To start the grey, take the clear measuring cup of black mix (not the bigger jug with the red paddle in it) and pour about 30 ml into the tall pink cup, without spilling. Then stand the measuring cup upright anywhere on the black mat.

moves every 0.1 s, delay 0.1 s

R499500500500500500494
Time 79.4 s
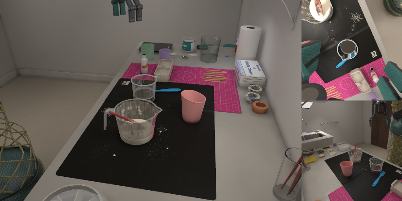C532 R479559495501600500443500582112e380435474

R500504502
R500510504500499500479
R501520507499498500500
R502531510499498499465
R504540514499497499500
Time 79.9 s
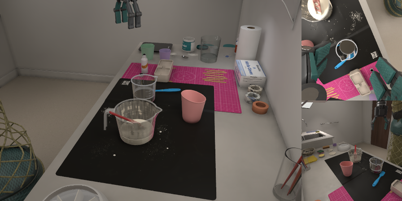C532 R479566497501600500442501581085e382437476

R504545517499496499460
R504548518499496499475
R503549518498495499500
R503548518498494498500
R503548518498494498500
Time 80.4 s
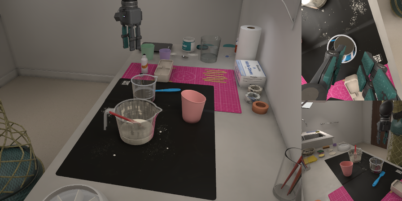C532 R481594507503600496435504576036e397451488

R503548515499494498500
R503547511499494498500
R502540506499494498500
R501530503499496498500
R501519501499497498500
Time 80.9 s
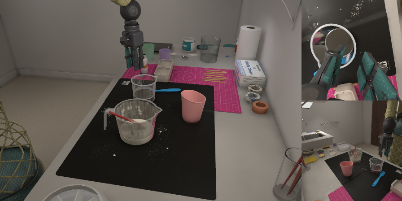C532 R483617512506600494428508568036e408464497

R500511500
R500504500
R500501500
hold
hold
hold
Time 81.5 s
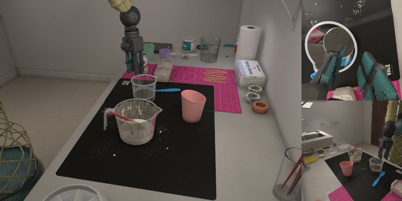C532 R483620512507600494427509567036e409466498

hold
hold
R499499500
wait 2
R499500500
R499504500
R500510499
R500517499
R501522498
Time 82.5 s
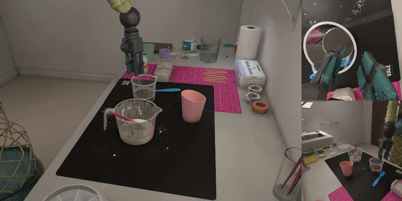C532 R483623512507600494427509567036e411469498

R501521499
R501518499
R500512500
R499507500
hold
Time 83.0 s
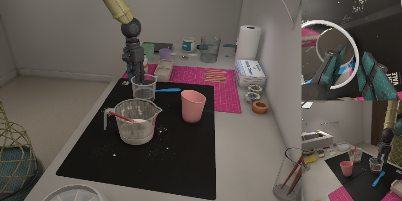C532 R484633511507600494427509567036e415475499

R500500500
R500499500500500500473
hold
hold
hold
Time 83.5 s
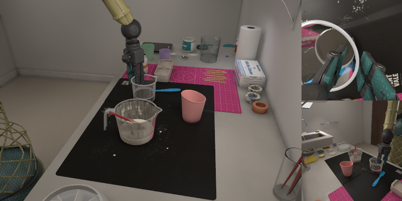C532 R484633511507600494427509567011e415475499

R500500500500500500497
hold
hold
R500492500
R500484500
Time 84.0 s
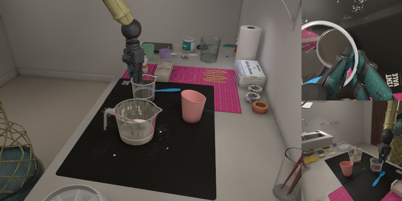C532 R484633511506600494427509567009e415475499

R500471499
R499459498
R502450497500499499500
R504446494499498499500
R507446490499495500500
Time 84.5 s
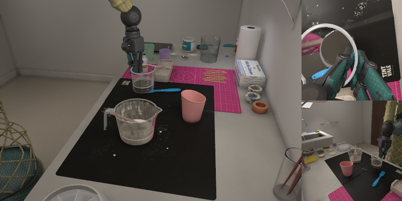C532 R484617510507600494426509567008e408464494

R509448487499493501500
R512450482499491501500
R515453478498489501500
R518458473497488503500
R521464468496487504500
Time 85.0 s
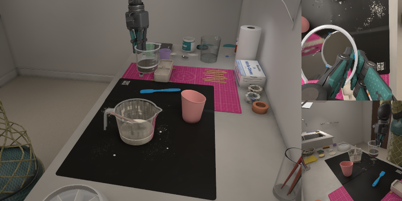C532 R491588501505600493416508554008e399452479

R525473463495487505500
R527480459494487505500
R528489457492487506500
R528497458490486507500
R527505460489487507500
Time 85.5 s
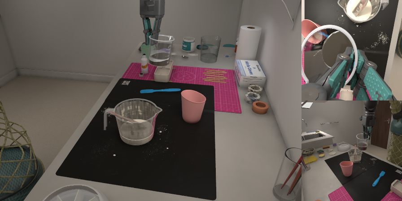C532 R505577479496598483405502531007e406461470

R527511461488488506500
R524515463487488506500
R522518466487488506500
R520521470486489506500
R518523473486489505500
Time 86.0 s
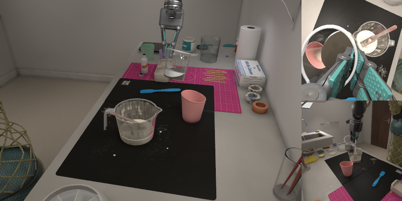C532 R518583460490592462401493511007e417475474

R516523477486490504500
R513522481486491504500
R509518486488493503500
R505513492491495501500
R502507496495496500500
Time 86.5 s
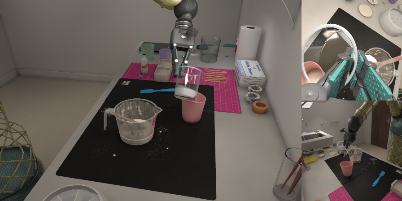C532 R527596447489578439401484497007e426495484

R501503499497498500500
hold
R500499501499499499500
hold
R498497501499500499500
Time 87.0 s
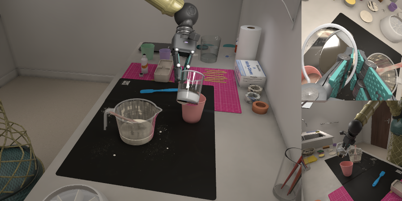C532 R528599446491576435402483494007e427497485

hold
R499498501
R500501501499500499500
R500503501497500500500
R499505503495500501500
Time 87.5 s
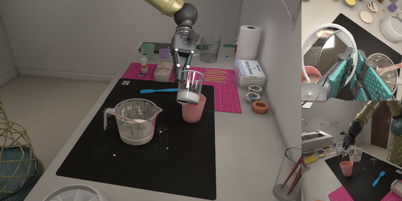C532 R528599446491575435401484495007e427498486

R500506504493500501500
R500506505492500501500
R500505505491500502500
R500503505491500502500
R500501505491500502500
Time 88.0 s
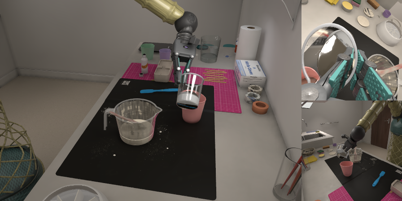C532 R528603448488565425402479497007e429508494

R501497506491500502500
R500495505491500502500
R500495504493500501500
R499496504495500500500
R500496503496500500500
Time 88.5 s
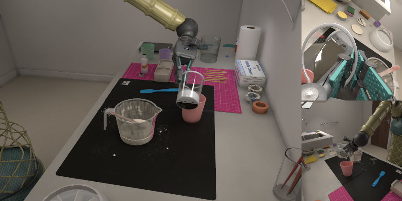C532 R528603450486554417403475501007e430514500

hold
hold
hold
hold
hold
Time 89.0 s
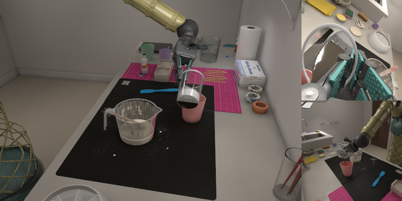C532 R529602451486552416403475501007e430516501

R498497501
R498497501499500500500
hold
R499497501
hold
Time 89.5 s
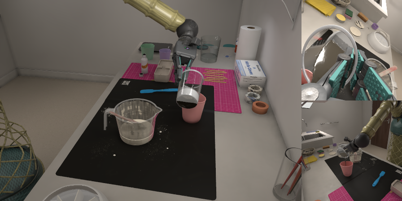C532 R528602451485551416403474501007e430516501

hold
hold
hold
hold
hold
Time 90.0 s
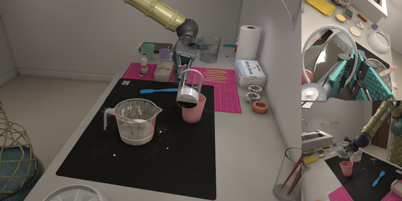C532 R528602451485551415403474501007e430516501

hold
hold
hold
hold
hold
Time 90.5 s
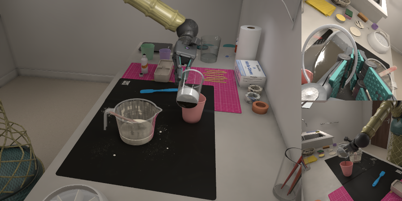C532 R528602451485551415403475501007e430516501

hold
hold
hold
hold
hold
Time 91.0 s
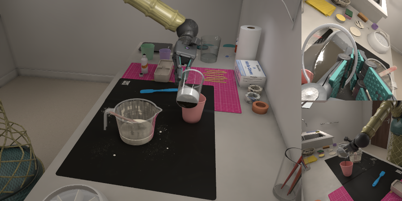C532 R528602451485551415403475501007e430516501

hold
R498497500502500499500
R498496498505500498500
R498494495509500496500
R497493493512500495500
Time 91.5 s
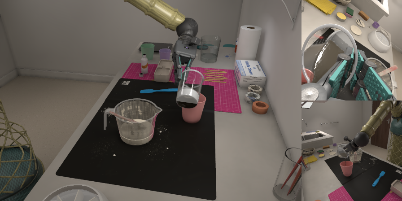C532 R528602450486556418403476500007e429510498

R496492493515500495500
R497492493517500495500e492465463
R497493494517500494500
R496492494517500494500
R494486497518500494500
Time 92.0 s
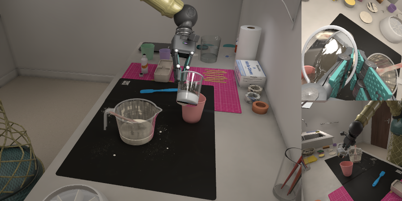C532 R527599446491577436401484494007e427496483

R491479502518500494500
R486477516518500494500
R483480533517500494500
R482485545516500495500
R482491552514501496500
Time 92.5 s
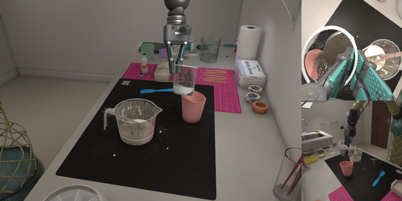C532 R522591452500594466401497490007e417477464

R483499554513501496500
R484507553512500496500
R485516550511500497500
R487525546510500497500
R489533541509500497500
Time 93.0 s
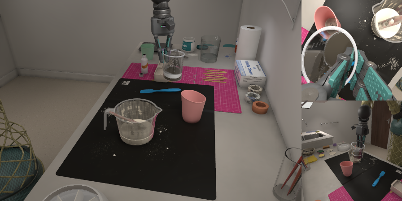C532 R512595482507599491401506491007e412470461

R490540534507500498500
R492546525504500499500
R495549517
R497547510
R498539505
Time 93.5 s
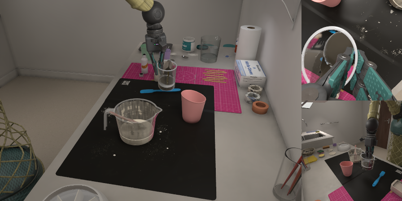C532 R508615495509600500401509492007e418478465

R498528501
R499519500
R499512500
R499508500
R499504500
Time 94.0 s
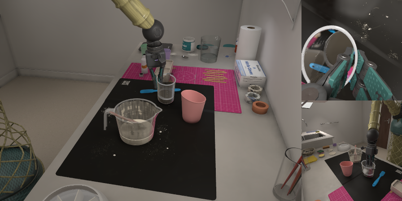C532 R508631497509600500401509492007e423488468

R499501501501500499500
R499501501
hold
R499500500
hold
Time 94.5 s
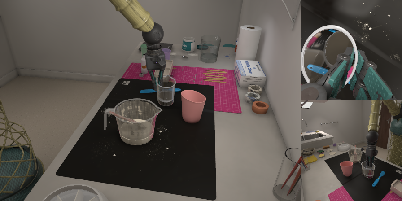C532 R508633497509600501401509492007e423488468

R499500500
hold
hold
hold
hold
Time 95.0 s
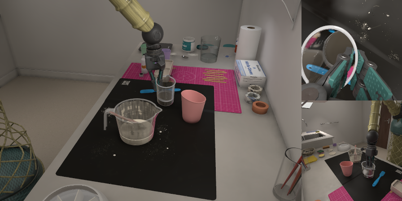C532 R508632496509600501401509492007e423488468

R500499501500500500529
hold
hold
hold
hold
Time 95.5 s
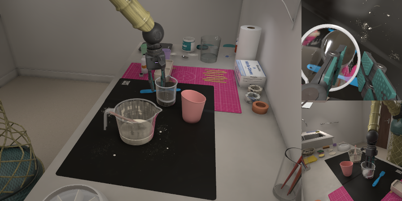C532 R508632497509600501401509492036e423489468

hold
hold
hold
R499497500
R499491500
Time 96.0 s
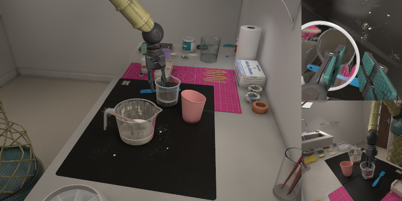C532 R508632497509600501401509492036e423489468

R498482500
R497470501
R496461500500500500534
R497456500
R498458500
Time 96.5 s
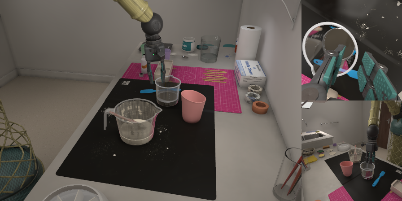C532 R507618496509600501401509492050e417478465

R499465500
R499475500
R499485500
R500492501
hold
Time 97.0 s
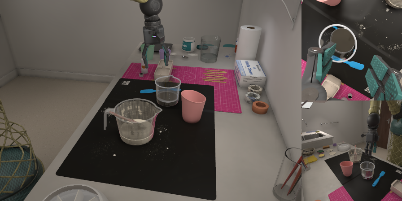C532 R506605496509600501401509492070e413471463

hold
R499499500
hold
hold
hold
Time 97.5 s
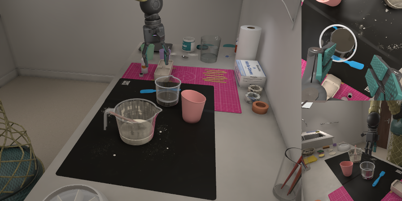C532 R506604496509600501401509492070e413471463

hold
hold
hold
hold
hold
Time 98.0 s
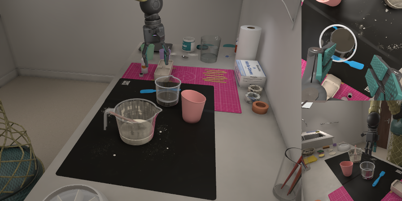C532 R506604496509600501401509492070e413471463

hold
hold
hold
hold
hold
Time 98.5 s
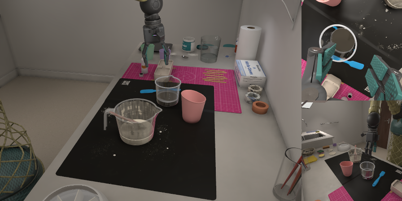C532 R506604496509600501401509492070e413471463

hold
hold
hold
hold
hold
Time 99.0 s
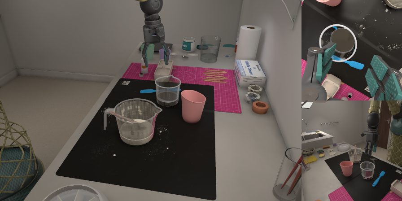C532 R506604496509600501401509492070e413471463

done
